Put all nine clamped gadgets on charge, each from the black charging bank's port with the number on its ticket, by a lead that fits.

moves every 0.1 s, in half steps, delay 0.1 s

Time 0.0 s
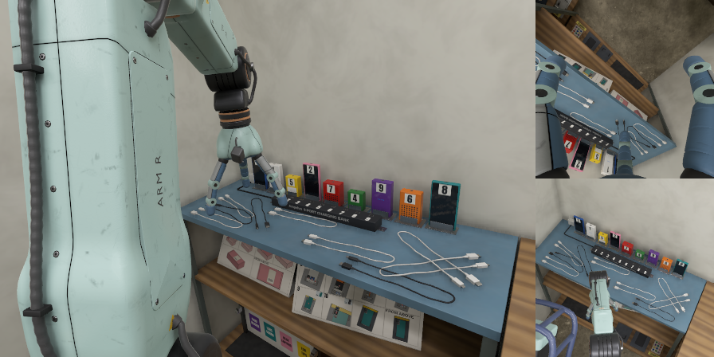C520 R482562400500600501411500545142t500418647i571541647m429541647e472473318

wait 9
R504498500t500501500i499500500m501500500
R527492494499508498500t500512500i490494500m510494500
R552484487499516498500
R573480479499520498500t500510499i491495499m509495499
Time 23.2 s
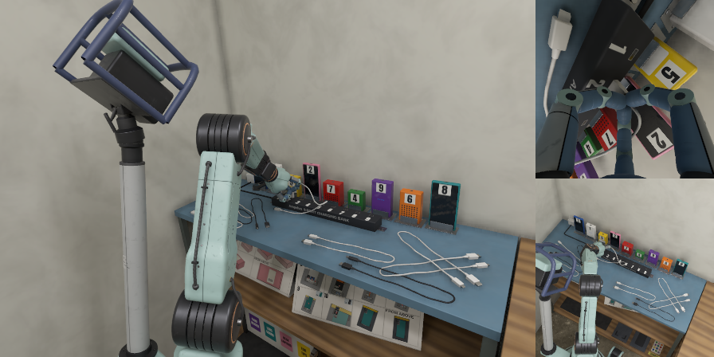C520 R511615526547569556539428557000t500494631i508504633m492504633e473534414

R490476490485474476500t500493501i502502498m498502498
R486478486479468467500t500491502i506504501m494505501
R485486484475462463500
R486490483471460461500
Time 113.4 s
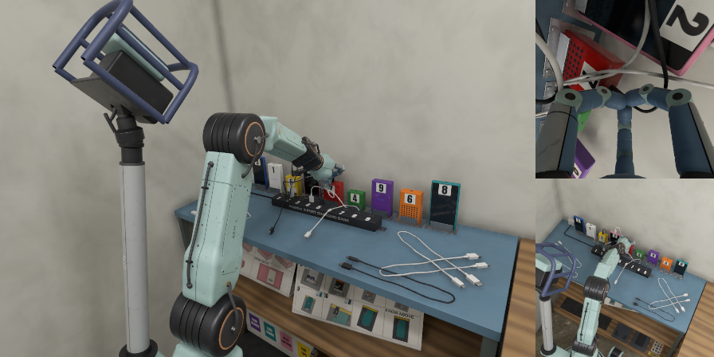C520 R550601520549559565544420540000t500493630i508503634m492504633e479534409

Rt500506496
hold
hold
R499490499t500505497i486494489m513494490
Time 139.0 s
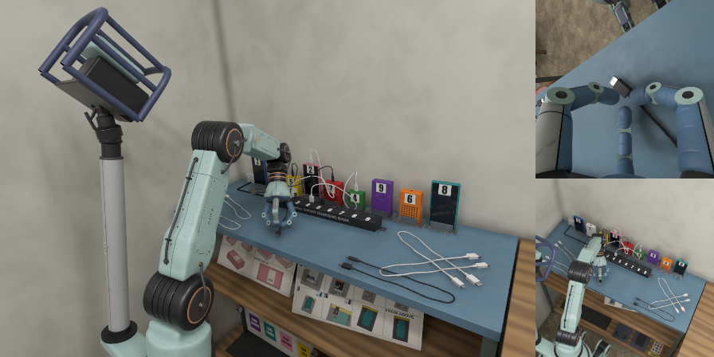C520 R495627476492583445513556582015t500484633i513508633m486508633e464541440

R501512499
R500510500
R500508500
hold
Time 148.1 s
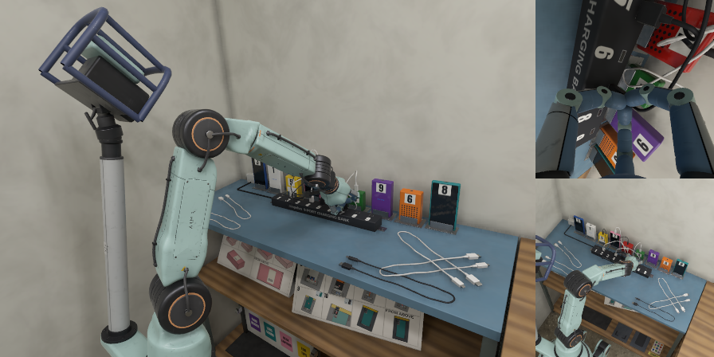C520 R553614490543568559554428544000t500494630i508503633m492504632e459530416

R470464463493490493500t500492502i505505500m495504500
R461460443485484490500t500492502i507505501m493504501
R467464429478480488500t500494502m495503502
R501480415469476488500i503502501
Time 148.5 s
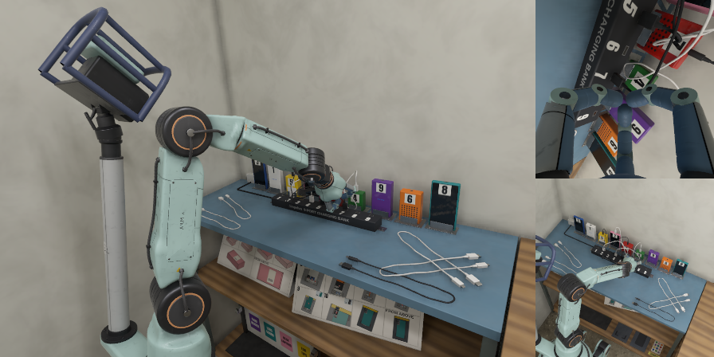C520 R546607481542570557545429554012t500486632i512507632m488507632e447527410

R537494406459474489500
R562506406449470493500
R571510409443466496500
R572512411443466499500
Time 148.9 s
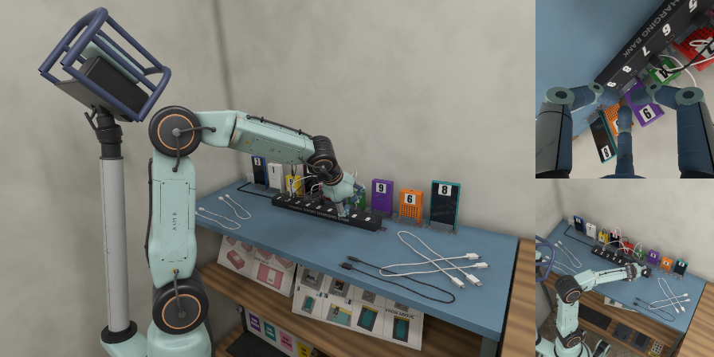C520 R554605461537583542526448581015t500485633i514508633m487508632e454528412

R569512416443468502500
R568512418442468503500
R566512422442470506500
R568512421440472510500
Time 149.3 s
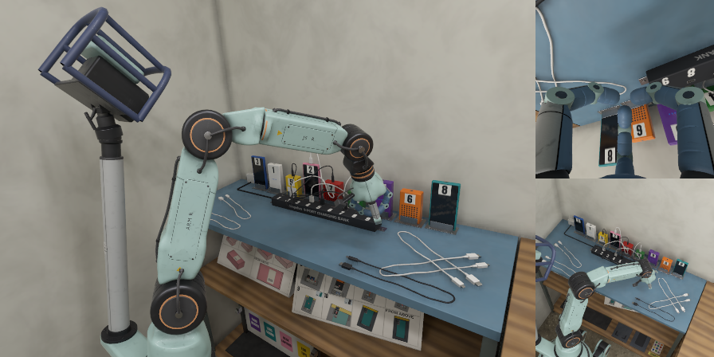C520 R567608444529594517507481598015t500485633i514508633m487508632e466532415

R571514418439476512500
R574516412439480512500
R575518411442486512500
R568524418450492512500
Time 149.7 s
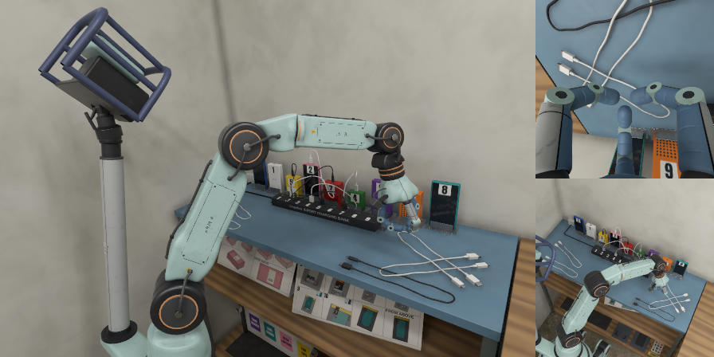C520 R581610426521596480488523597015t500485633i514508633m487508632e484541418

R558532430459496512500
R543540450469498511500
R527542468479498510500
R514528483
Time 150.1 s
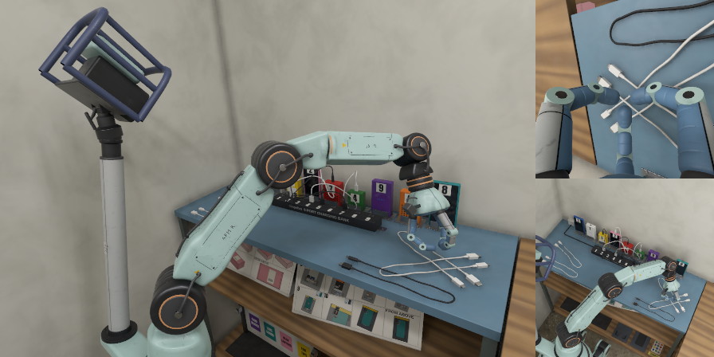C520 R593615410514587453481549585015t500485633i514508633m487508632e500555420

R504510496496500501500
R500500500
hold
R500502497
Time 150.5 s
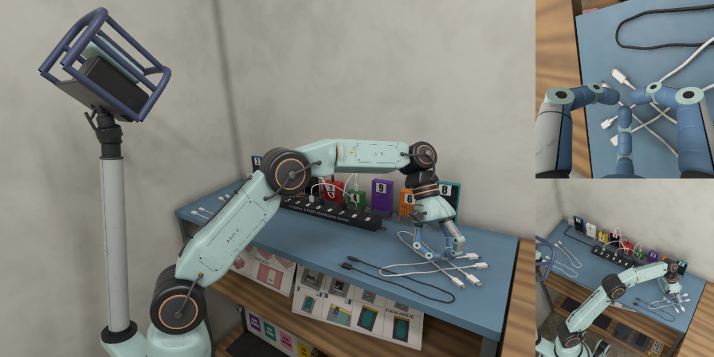C520 R595619408512585448480553582015t500485633i514508633m487508632e503558420

R502512490
R505522482
R505530476
R505534473
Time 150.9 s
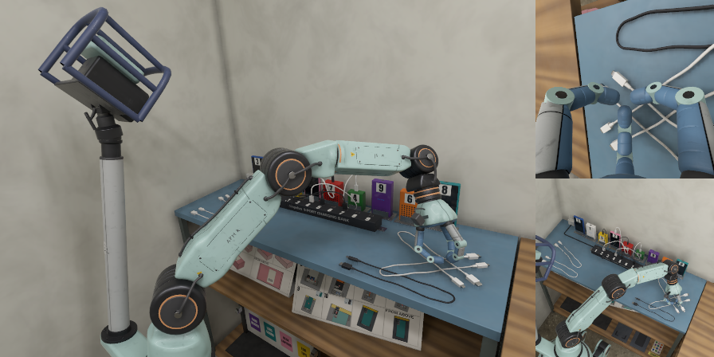C520 R595622405512585448480553582015t500485633i514508633m487508632e504558419

R503530480
R502522490
R501516499
R500512500
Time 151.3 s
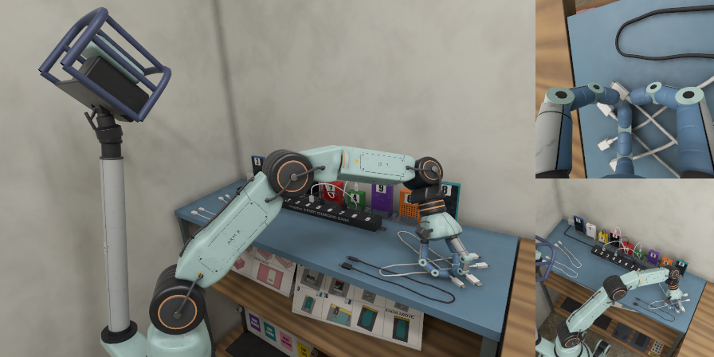C520 R596627402512585448480553582015t500485633i514508633m487508632e504559419

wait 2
R500502500
hold
R500504500t500505500i496497500m504498500
R501508499
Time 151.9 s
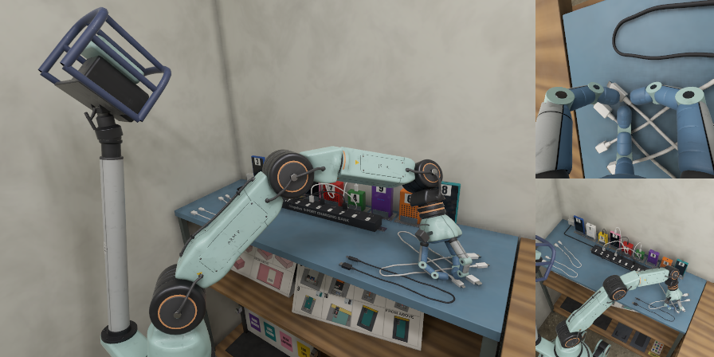C520 R596629402512585449480553582015t500485633i514508633m487507632e505559419

R501512499t500505500i496497500m505498500
Rt500505500i495498500m505499500
R501510499t500501500i495499500m505499500
Ri499501500m501501500
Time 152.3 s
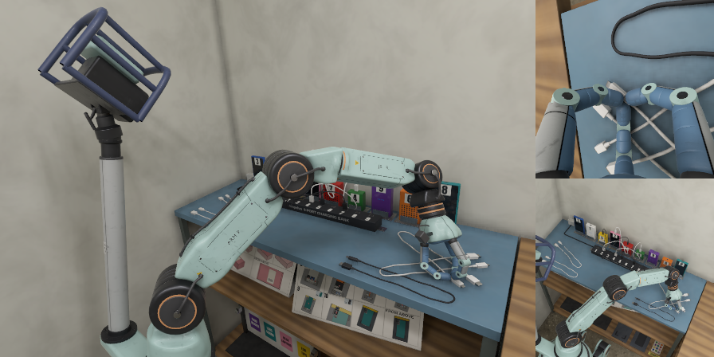C520 R596629402513585449480553583005t500490633i510504633m491504633e505559419

Rt500503498i496499497m504499497
Rt500505497i494498496m506498496
Rt500504498
hold
hold
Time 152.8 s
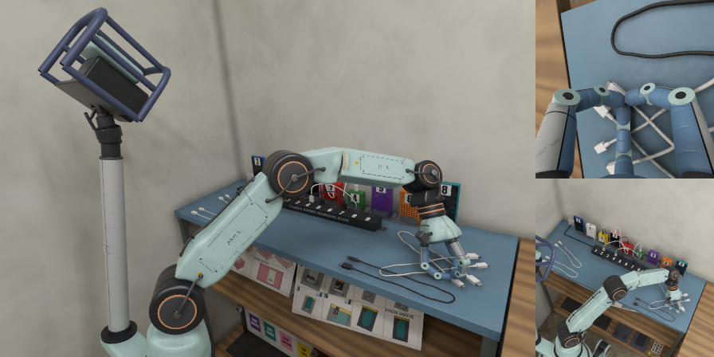C520 R596629402513585449480553583002t500492631i509503633m491503632e505559419

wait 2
R500504497
R500500497
R500494497
R501486499
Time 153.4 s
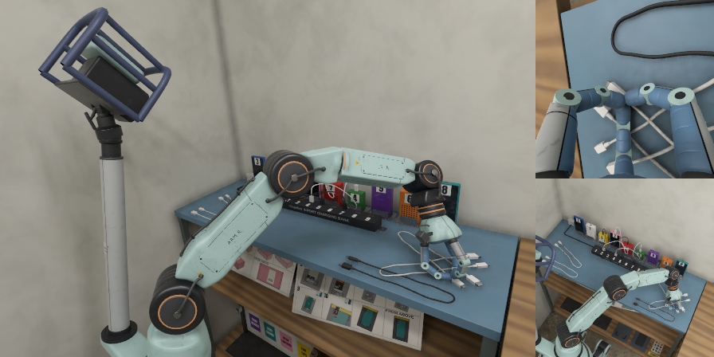C520 R596629402512585449480553583002t500492631i509503633m491503633e505559419

R501474499
R500468500
R500468500
R500472500
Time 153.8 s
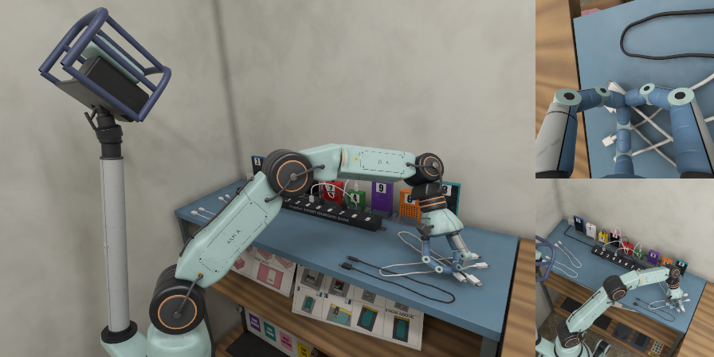C520 R596624402512585449480553582002t500492631i509503633m491503633e504559418

R501482501
hold
R500500500
hold
R500496500
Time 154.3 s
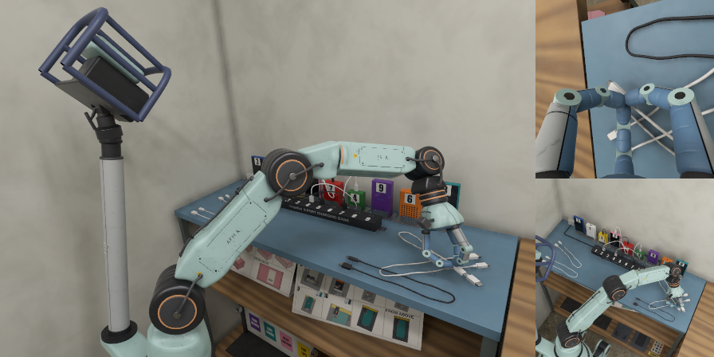C520 R596620402512585448480553582002t500492631i509503633m491503633e504558418

R500478500503502497500
R501456501507504493500
R504438513516508485500
R505432528527512476500
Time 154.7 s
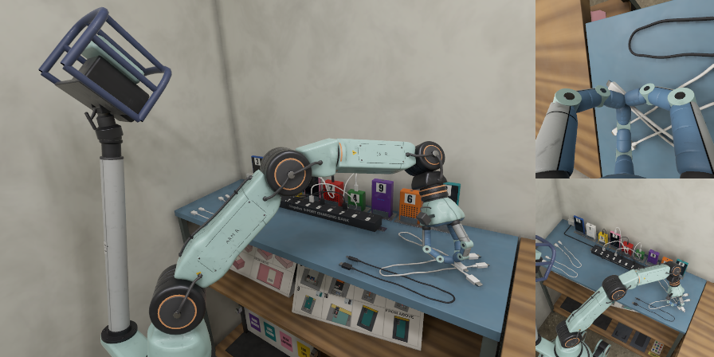C520 R596616402513586450482551584002t500492631i509503633m491503633e503557418

R509430544539514474500
R513430557547516471500
R515434561551518473500
R513440560551520475500
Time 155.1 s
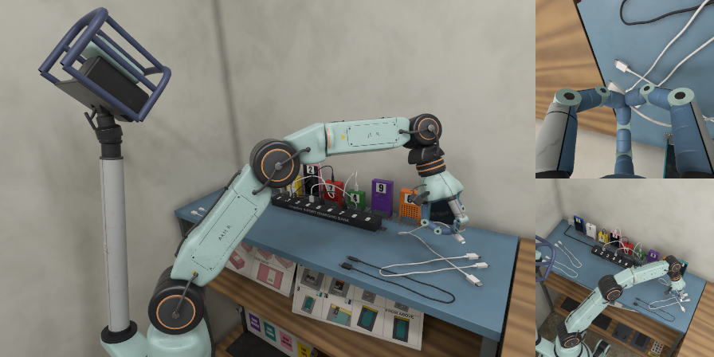C520 R599599413529593476502525597002t500492631i509503633m491503633e495549414

R513442557553522480500
R515444555554522481500
R515444555555522483500
R515446555557522487500
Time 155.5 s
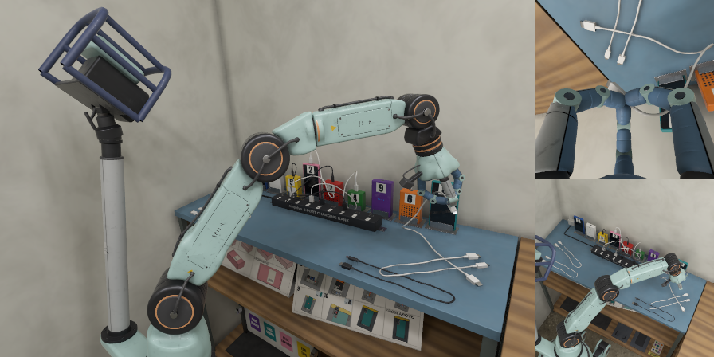C520 R602588425540592503517490598002t500492631i509503633m491503633e492546413

R516448557557520490500
R522454560557520492500
R529466564554518495500
R534482564550514499500
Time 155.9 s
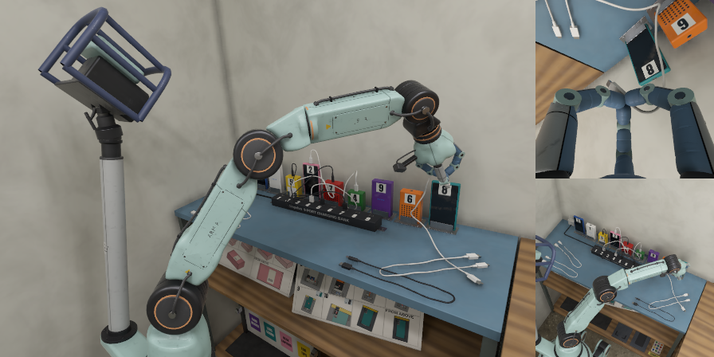C520 R605577439550581532529450582002t500492631i509503633m491503633e490544411

R537502559544510502500
R539514549537508503500
R537522542530506505500
R535524539525506503500
